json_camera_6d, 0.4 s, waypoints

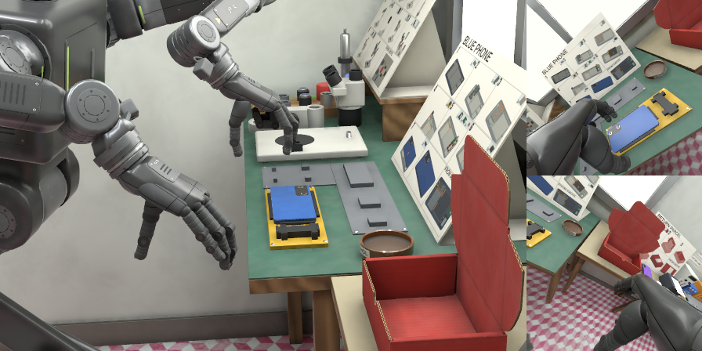R -104 101 1073, 5 94 34, 99 1 -16, 96, tips 15 -12 123, 21 106 124, 4 106 125, -13 107 122, -28 104 102. L -1 -49 1450, 7 94 35, -100 7 0, 71, tips 15 -4 124, 24 -89 125, 6 -90 125, -10 -40 66, -22 -39 60. Base. Camera 1329, -5 -94 -35
{"right": {"position": [-0.104, 0.101, 1.073], "rotation": [0.154, -0.347, 0.925, 0.987, 0.010, -0.160], "gripper": 0.096, "thumb": [0.015, -0.012, 0.123], "index": [0.021, 0.106, 0.124], "middle": [0.004, 0.106, 0.125], "ring": [-0.013, 0.107, 0.122], "little": [-0.028, 0.104, 0.102]}, "left": {"position": [-0.001, -0.049, 1.450], "rotation": [0.020, 0.347, -0.938, -0.997, 0.071, 0.005], "gripper": 0.071, "thumb": [0.015, -0.004, 0.124], "index": [0.024, -0.089, 0.125], "middle": [0.006, -0.090, 0.125], "ring": [-0.010, -0.040, 0.066], "little": [-0.022, -0.039, 0.060]}, "base": [0.000, 0.000, 0.000]}

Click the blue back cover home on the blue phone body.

{"done": true}
